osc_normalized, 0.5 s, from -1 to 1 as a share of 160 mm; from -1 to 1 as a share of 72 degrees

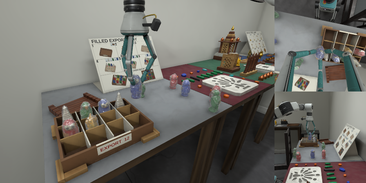R 588 -41 156, 0 0 -100, 38 93 0, 32, tips 0 -22 199, 19 11 199, -20 12 200. Base. Camera 211 219 320, 74 -53 -41, -58 -81 -1

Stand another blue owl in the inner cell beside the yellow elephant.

[-0.032, 0.517, -0.088, 0.000, 0.000, 0.530, 0.80, 0.000, 0.000, 0.000, 0.000, 0.000, 0.000, 0.000, 0.000, 0.000, 0.000, 0.000, 0.000]
